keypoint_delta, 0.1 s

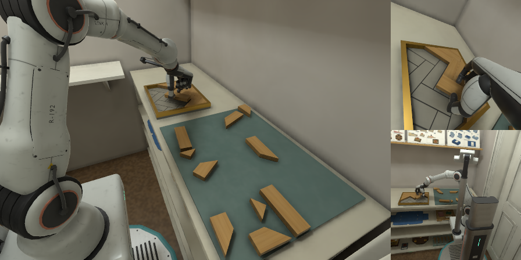R -99 437 866, -4 100 3, 38 -1 92, 21, tips 24 38 155, 24 96 157, 9 64 90, -14 61 80, -31 60 72. Base. Camera 1326, 0 61 79, 100 0 0

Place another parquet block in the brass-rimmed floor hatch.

R500505500505500514494501486t501515495i502486494m500500500r500500499l501500500 B500500500
